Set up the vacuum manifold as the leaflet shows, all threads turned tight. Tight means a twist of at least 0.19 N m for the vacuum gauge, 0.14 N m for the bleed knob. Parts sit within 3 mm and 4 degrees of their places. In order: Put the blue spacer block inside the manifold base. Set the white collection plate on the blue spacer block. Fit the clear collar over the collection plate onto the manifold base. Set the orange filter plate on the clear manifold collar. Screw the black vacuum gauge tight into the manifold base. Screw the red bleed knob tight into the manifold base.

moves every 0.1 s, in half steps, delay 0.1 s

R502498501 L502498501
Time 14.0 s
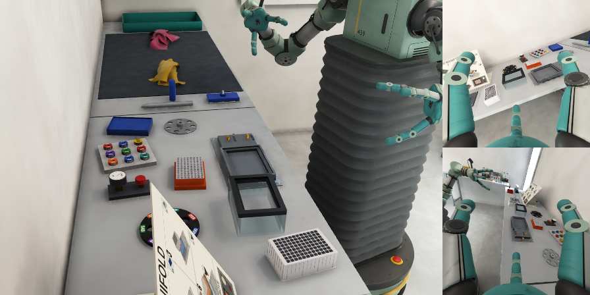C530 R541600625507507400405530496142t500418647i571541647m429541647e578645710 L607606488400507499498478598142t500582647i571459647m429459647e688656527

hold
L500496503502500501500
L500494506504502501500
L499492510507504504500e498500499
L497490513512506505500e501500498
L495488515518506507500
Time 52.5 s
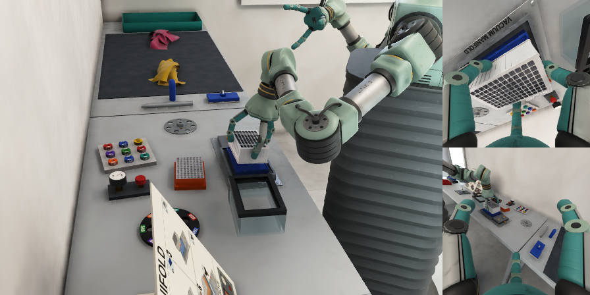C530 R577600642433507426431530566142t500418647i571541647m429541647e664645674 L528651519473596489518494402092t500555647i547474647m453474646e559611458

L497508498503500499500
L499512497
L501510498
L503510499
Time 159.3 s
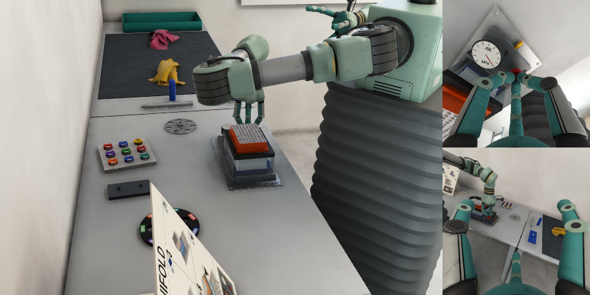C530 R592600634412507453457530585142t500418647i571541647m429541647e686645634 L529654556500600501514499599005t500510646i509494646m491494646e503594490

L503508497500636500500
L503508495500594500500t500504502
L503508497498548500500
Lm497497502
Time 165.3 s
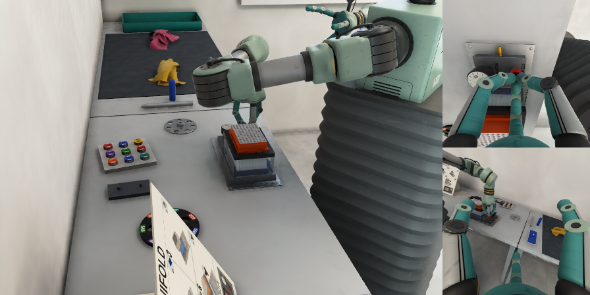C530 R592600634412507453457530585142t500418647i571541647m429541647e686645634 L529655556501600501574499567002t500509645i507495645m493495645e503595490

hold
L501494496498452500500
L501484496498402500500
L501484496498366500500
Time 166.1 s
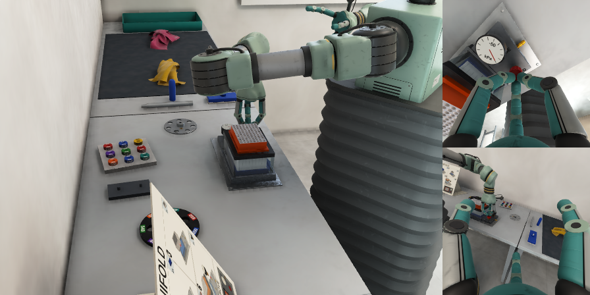C530 R592600634412507453457530585142t500418647i571541647m429541647e686645634 L529653555500600501484500599005t500510646i509495646m491495646e502589490

hold
L502498499500498500500
hold
hold
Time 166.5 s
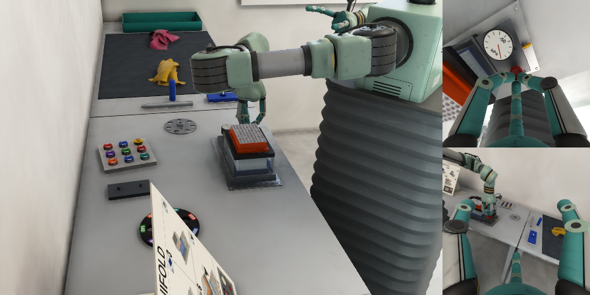C530 R592600634412507453457530585142t500418647i571541647m429541647e686645634 L529653555501600501471500596006t500510646i509494646m490494647e502588490

L500496498500454500500
L500496498500408502500
L500496498500372502500
L503498497500366500500
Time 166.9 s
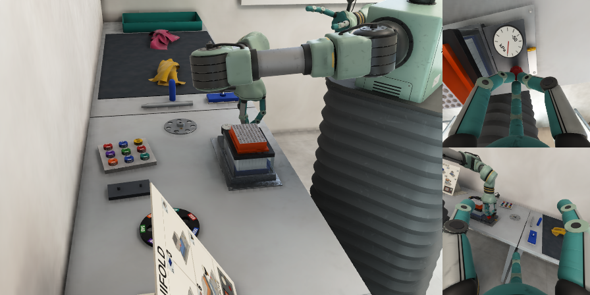C530 R592600634412507453457530585142t500418647i571541647m429541647e686645634 L529653555500600500441500581006t500510646i509494646m490495647e502586491

L500498498500364500500
L500498498500364500500
L502498499500366500500
L502498499500366500500
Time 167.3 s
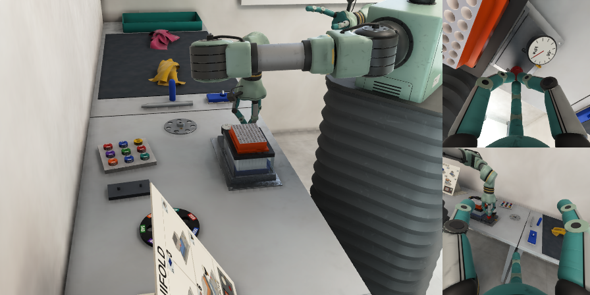C530 R592600634412507453457530585142t500418647i571541647m429541647e686645634 L529653555500600500401500510006t500510646i509494646m490495647e501582492

L502498499500366500500
L500496498500364500500
L500498498500364500500
L500498498500364500500
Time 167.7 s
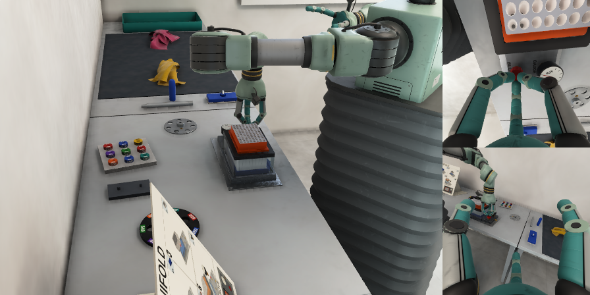C530 R592600634412507453457530585142t500418647i571541647m429541647e686645634 L529653555500600500425500433006t500510646i509494646m490495647e501577493

L500498498500364500500
L500496498500366500500
L502496499502366500500
L502498499502366500500
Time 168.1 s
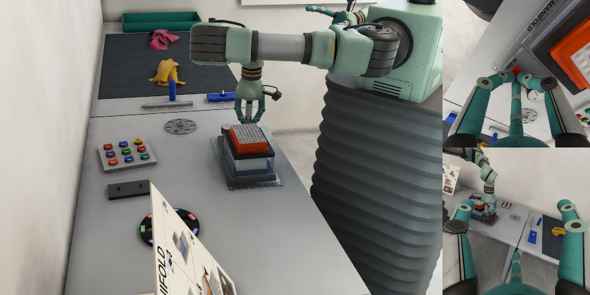C530 R592600634412507453457530585142t500418647i571541647m429541647e686645634 L529653555500600500499500400006t500510646i509494646m490495647e501573494

L502498499500364500500e500490506
L500498498500364500500
L501500496500364500500
L500502498502366500500
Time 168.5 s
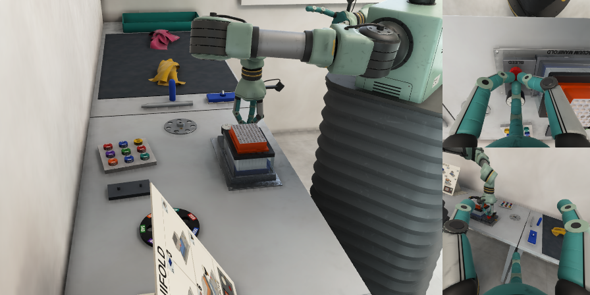C530 R592600634412507453457530585142t500418647i571541647m429541647e686645634 L529653555500600499574500433006t500510646i509494646m490495647e501570495

L502512499502366500500
L502522499500380500500
L500520498500458500500
L501514496500550500500
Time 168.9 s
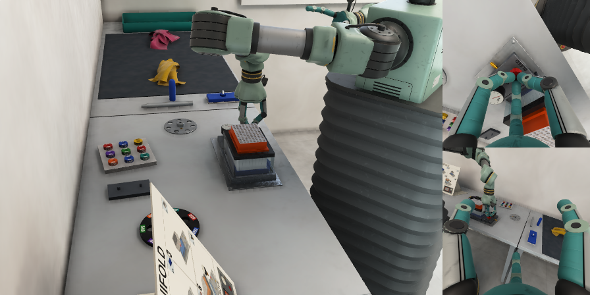C530 R592599634412507453457530585142t500418647i571541647m429541647e686645634 L529655555500600500600500504005t500510646i509495646m491495646e501568497

L501514496500616500500t500501501i500500501
L501514496498638500500
L501514496499642498500t500502501m500499501
L501514496499644498500
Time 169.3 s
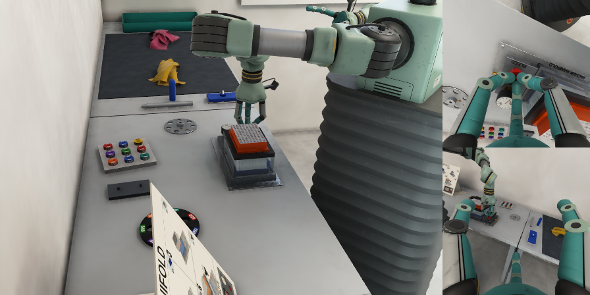C530 R592600634412507453457530585142t500418647i571541647m429541647e686645634 L529655555499600500583501444005t500510646i508494646m490496646e501570496

L501514496498644500500
L501514496500644500500t500502501i502500501
L501514496500644500500t500502502m501497502
L501514496498644500500i502500502
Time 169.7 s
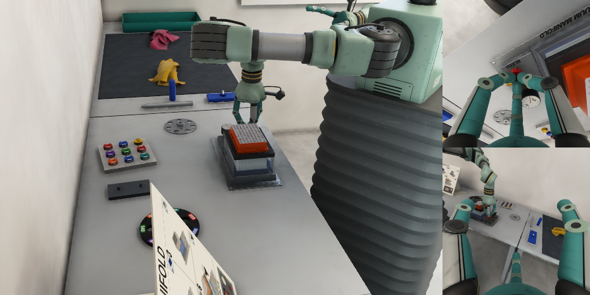C530 R592600634412507453457530585142t500418647i571541647m429541647e685645634 L529655555499600500510500401005t500511646i508495646m490496646e501573495

L501514496498644500500
L501514496498644500500i502499501m500496501
L501516496500642498500i503499501m500495501
L501516496500642500500m500495501
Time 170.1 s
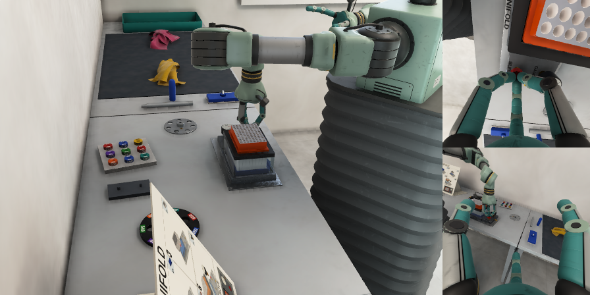C530 R592600634412507453457530585142t500418647i571541647m429541647e685645634 L529655555499600500430500428004t500511647i509495646m491496647e501576494

L503516497500642500500
L502514499498644500500i503499501m499495501
L503514497499644498500
L503514497499644498500t500503502i503499502
